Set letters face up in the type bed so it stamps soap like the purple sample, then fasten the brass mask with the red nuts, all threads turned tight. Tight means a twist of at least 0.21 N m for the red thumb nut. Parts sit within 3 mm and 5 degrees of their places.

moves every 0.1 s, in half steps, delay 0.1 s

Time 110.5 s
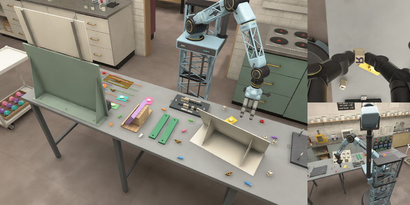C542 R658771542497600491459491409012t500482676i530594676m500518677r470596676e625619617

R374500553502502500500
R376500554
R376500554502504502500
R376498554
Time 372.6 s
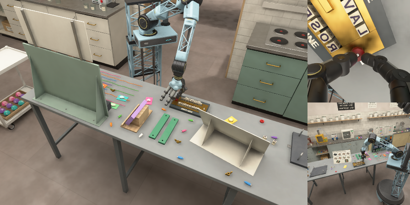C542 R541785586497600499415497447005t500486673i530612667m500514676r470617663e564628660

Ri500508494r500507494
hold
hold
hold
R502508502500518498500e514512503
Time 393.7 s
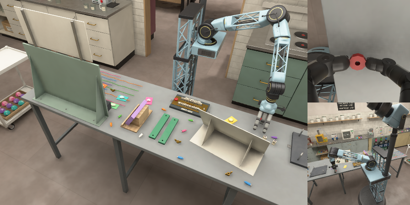C542 R689791533498600496451496413024t500473658i530620660m500521660r470619661e699643620

R432416520500490500500i500505496e463424521
R404434529502488500500i500503497r500500501e455428511
R388458536502488500500
R380478536502486502500
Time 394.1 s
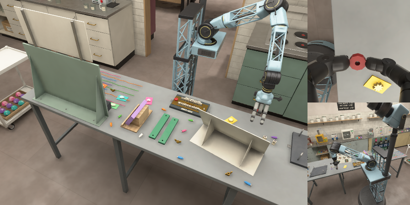C542 R676774537499600495458495409024t500473658i530623658m500521660r470620660e691627624

R378492537502486502500
R379498540502486500500e432460475
R377500539502488500500e430464473
R377500539502488500500e424466472
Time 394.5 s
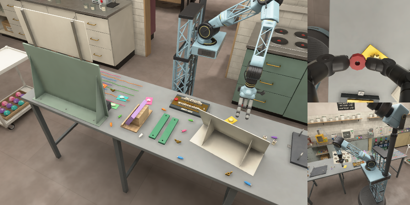C542 R650771545499600495468495406024t500473658i530619662m500521660r470620662e676615620

R377500539500486502500e420468471
R376500537500486502500
R380502538502488500500
R381508538502488500500
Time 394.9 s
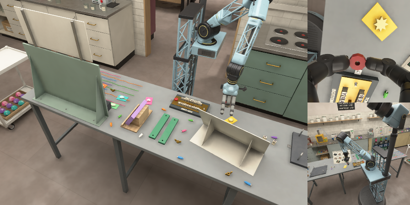C542 R624771553499600495478495403024t500473658i530619662m500521660r470619662e658607614

R388514536500488500500e425494468
R404526531500490500500
R423536525
R452540516502498502500
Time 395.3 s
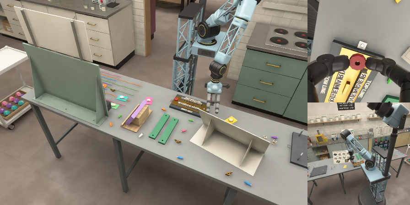C542 R600775561500600495486495401024t500473658i530619662m500521660r470619662e640606607

R478534508
R498520502
R500508500
hold
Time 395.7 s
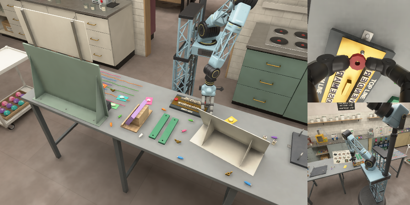C542 R594782563499600496487496401024t500473658i530619662m500521660r470619662e632609601

hold
R494496489504500499500
R488494481509500498500
R491496484
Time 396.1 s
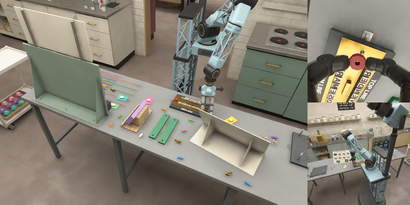C542 R593782562500600497487497401024t500473658i530619662m500521660r470619662e633610600

R497500495
hold
hold
R500512500
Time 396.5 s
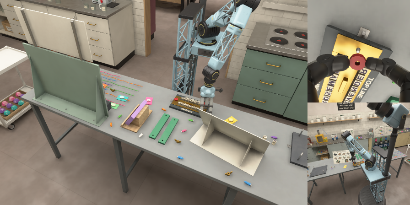C542 R592781560500600500487500401024t500473658i530619662m500521660r470619662e635612599

R500522500
R500524500
R500518500
R500514502
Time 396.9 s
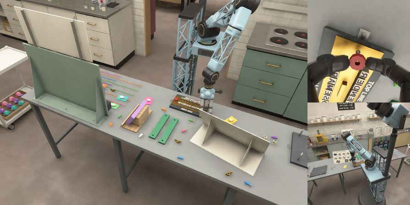C542 R592785560500600500487500401024t500473658i530619662m500521660r470619662e634614597

R500512500500502500500
R500510500500510500500
R500508500500520500500
R500506500500530500500e515512495
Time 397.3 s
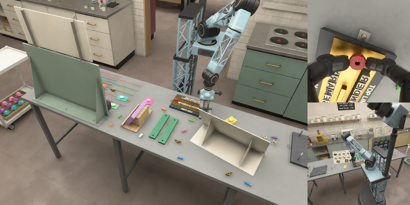C542 R591788560500600500484500401024t500473658i530619662m500521660r470619662e633616595

R500506500498538500500
R500508500498542500500
R498506502500542500500e522516494
R500506500500540500500
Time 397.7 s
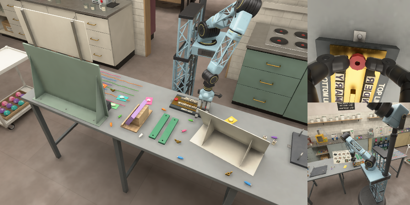C542 R591789560500600499458499409024t500473658i530619662m500521660r470619662e636618594

R502504500500536500500
R498504502500530500500
R498502500500522500500
R500502500500512500500
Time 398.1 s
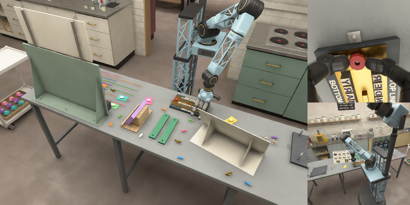C542 R591791560500600499435500424024t500473658i530619662m500520660r470619662e640621593

R500500500
hold
hold
Rt500502500i500501499m500496499r500502499
Rt500499500i500501500m500499500r500501500
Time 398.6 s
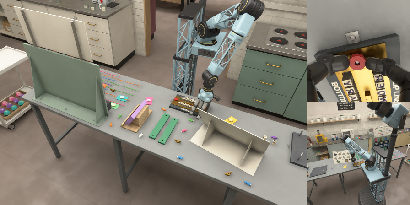C542 R591791560500600499432500427024t500473658i530619662m500520660r470620661e640621593

Rm500501500
Rr500499501
Rt500499500i500501500m500501500
Rt500499500m500501500
Rt500494500m500506499
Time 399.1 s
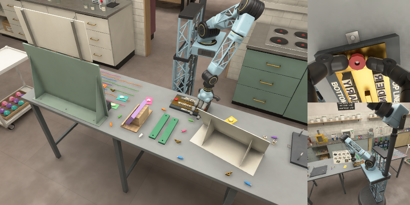C542 R591791560500600499432500427027t500471658i530620661m500522660r470620661e640621593

Rt500492501i500502498m500510499r500502498
Rt500494500i500504496m500508500r500504497
Rt500498500i500505495r500504496
Rt500502499r500504496
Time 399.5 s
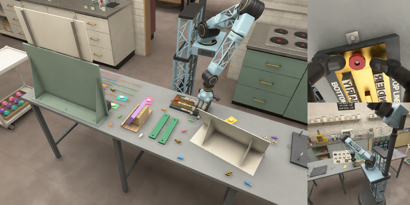C542 R591791560500600499432500427041t500465658i530619662m500530660r470620661e640622593

Rt500502500i500503497r500503497
hold
Ri500503497
Ri500504497
R500498500
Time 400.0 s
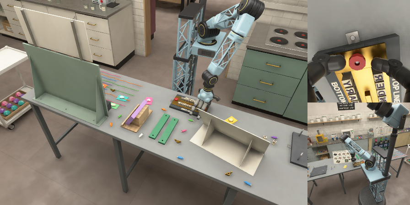C542 R591791560500600499432500427040t500467658i530617664m500531660r470624657e640622593

R500492500
R500480500i500505496
R500466502i500505495
R500452502i500504496e519474528
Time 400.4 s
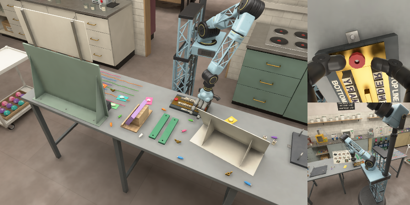C542 R591789560500600499432500427040t500467658i530621661m500531660r470624657e641620594

R500450500
R502460498
R500474498
hold
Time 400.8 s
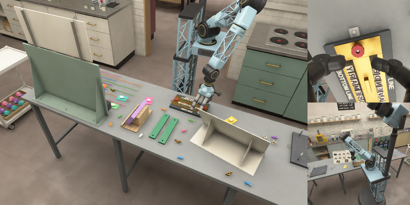C542 R591779560500600499432500427040t500467658i530624657m500531660r470624657e644614600

hold
hold
hold
Rt500498503m500502503
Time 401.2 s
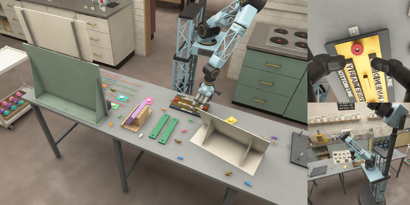C542 R591778560500600499432500427040t500467658i530625657m500531660r470624657e644614601

Rt500487512m500515512
Rt500466520m500536519
Rt500449516m500546516
Rt500454507m500540507
Rt500470500
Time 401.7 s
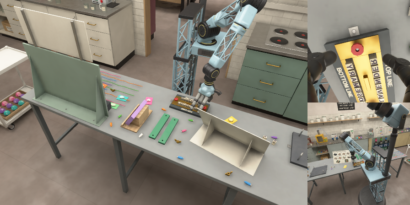C542 R591778560500600499432500427100t500439677i530625657m500563679r470624657e644614601

Rt500485497m500514498
hold
hold
R500500500500486500500t500502500m500495500
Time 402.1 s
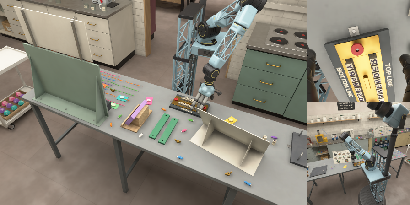C542 R591778560500600499432500427152t500409676i530625657m500590678r470624657e644614601

R502500500500466500500t500506500m500491500
R502498500500440500500t500509500m500488500
R500498500500418500500t500511499m500490499
R500500500500406500500t500510499m500490499e452478504
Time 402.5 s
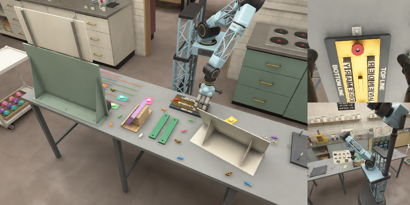C542 R592778560500600500452500412144t500414677i530625657m500582678r470624657e640612601

R500500500498402500500t500508500m500490500
R502498500498402500500t500507500m500489500
R502498502500402500500t500507500m500489500e452482506
R502500500500402500500t500507499m500488500
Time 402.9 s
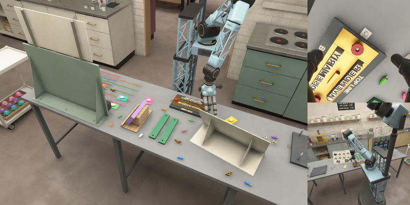C542 R592778560501600499522499403122t500424676i530625657m500569678r470624657e629607602

R502500500500402500500t500508499m500488500
R500500502498404498500t500508499m500488500
R500498502498404498500t500508500m500488500e448490505
R500500502500402498500t500509500m500488500
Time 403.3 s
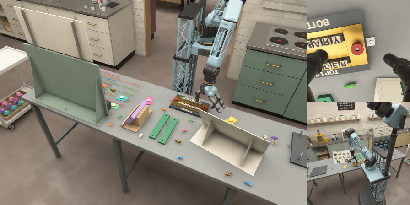C542 R592778560501600499582499443099t500433676i530625657m500555678r470624657e617604603

R502500502500402500500t500509500m500488500
R498500502500402500500t500510500m500488500
R498498502500404498500t500510500m500488500
R500500500500410498500t500510500m500488500
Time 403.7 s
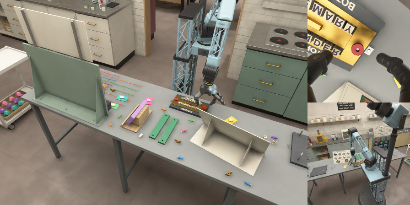C542 R592778561501600501599499514076t500442676i530625657m500541678r470624657e608602604

R498500502500418498500t500510500m500489500e467498503
R498500502500436498500t500511500m500495500
R500500500500458500500t500512500m500496500
R500500500500480500500t500512500
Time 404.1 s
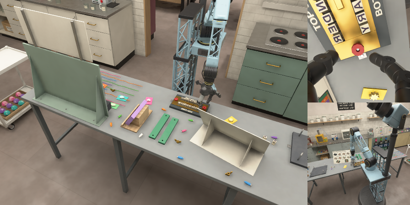C542 R592778561502600502573497569053t500453676i530625657m500529678r470624657e600602605

Rt500512500
R500500502500500500500t500508500
Rt500505499i500498502m500491498r500498502
Rt500501500i500501500m500500501r500501500
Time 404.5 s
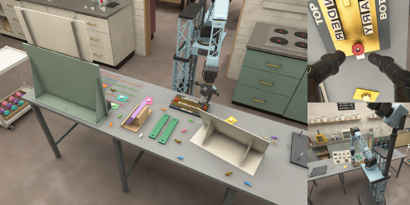C542 R592778561501600502566497575038t500465676i530625657m500527678r470624657e599602605

R500506500t500503500m500501500
R500516500t500506499i500499501m500496499r500499501
R500526500t500504500i500499501m500502500r500499500
R500530500t500502500i500501499r500501499
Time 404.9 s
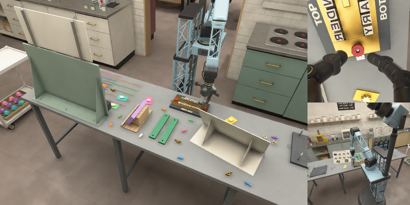C542 R592779561501600502566497575033t500468676i530624657m500525678r470624658e599603604

R500528502r500503497
R500520500r500503497
R500510500r500504496
R500504500m500501500
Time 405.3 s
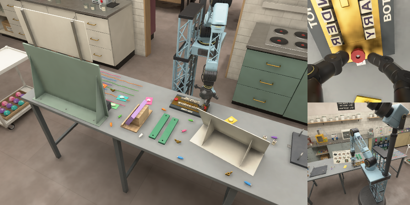C542 R592785561501600502566497575032t500470675i530624658m500526678r470622659e598607600

hold
hold
R502500498
hold
R502500498
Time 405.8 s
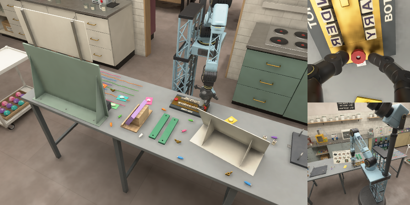C542 R592786561501600502566497575033t500470675i530624658m500527678r470622660e597608599

hold
hold
hold
Rt500514499i500504496m500490499r500505496
Rt500519496m500487496
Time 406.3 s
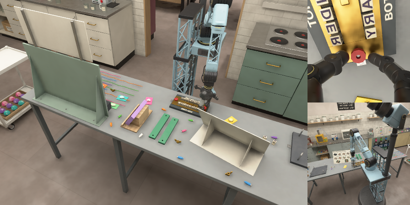C542 R592786561501600502566497575033t500471675i530624658m500527678r470622660e598608599

Rt500519495i500504496m500487496r500505496
Rt500521493i500504496m500487496r500502498
R502500502t500522491m500486495
Rr500500499
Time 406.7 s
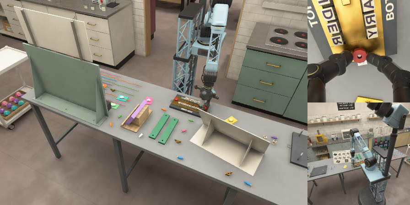C542 R592786560501600502566498575022t500478675i530625657m500524678r470626656e598608599

Rm500485495r500503497
Rm500484495
hold
hold
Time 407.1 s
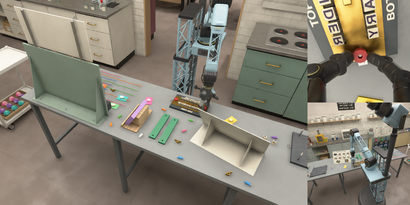C542 R591786560501600502566498575022t500479675i530626656m500525678r470626656e597608599

R503500505500522500500
R503500505500546500500
R503500505500574500500
R505500505500596498500
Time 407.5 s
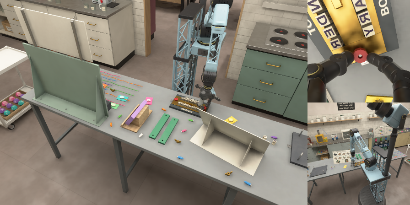C542 R591786560502600501581498558022t500480675i530626656m500525678r470627655e599608599

R505500505500608498500
R505500503500610500500
R508500502502610500500
R508500502500608500500e556506496
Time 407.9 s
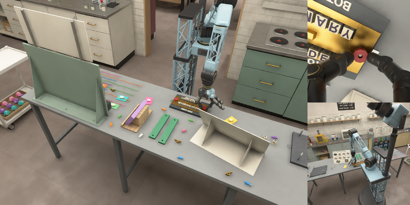C542 R591786560502600499598498483022t500479675i530626656m500525678r470627655e605608599

R508500500500608500500
R509500498500608500500
R507500495500608500500
R507500495500608500500
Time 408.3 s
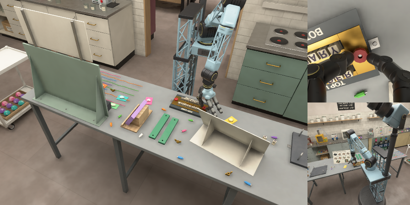C542 R591786561501600498556498417021t500479675i530626656m500525678r470627655e616609598

R506500493498606500500e570518496
R506500493498602500500e570520496
R504500493500596502500e566522498
R502500490500592502500e564524497
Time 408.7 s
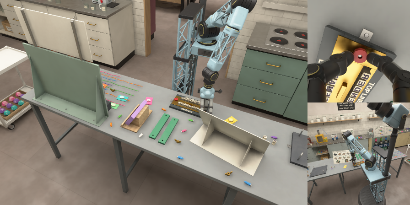C542 R592786562500600498482498402021t500479675i530626656m500524678r470627655e629613597

R502500490498590500500e562524497
R502500492498588500500e558526498
R500500492500588502500
R498500491500586502500
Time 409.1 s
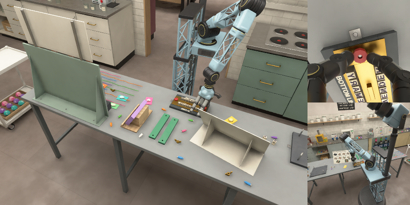C542 R592786561499600499425498434021t500479675i530626656m500524678r470627655e642617596

R498500491498584502500
R497500493498584500500
R497500493500584500500e544530497
R495500493500584500500
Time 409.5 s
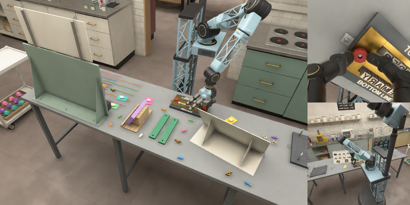C542 R592786561498600500400498491021t500480675i530626656m500525678r470627655e652623596

R495500495500584502500
R495500497500584502500e535530499
R495500497500584502500
R494500499500584500500e529530496
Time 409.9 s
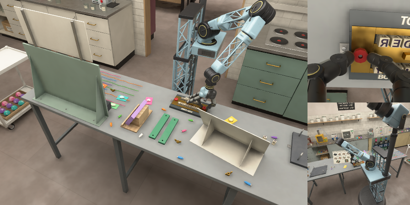C542 R593786561498600502414497551021t500480675i530626656m500525678r470627655e660629596

R494500499500584500500
R496500501500584500500
R496500501500586500500
R497502503500586500500e523526499
